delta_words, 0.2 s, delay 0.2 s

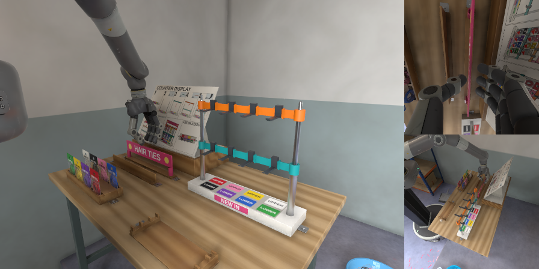R -239 254 917, 6 100 7, 68 -9 73, 21, tips 0 -23 176, 30 21 178, 0 21 178, -30 21 178. Base. Camera 375, 0 25 97, 100 1 0

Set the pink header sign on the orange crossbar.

R left 1 down 37 away 1 tipaway 0t500500500i500500500m500500500r500500500 B500500500
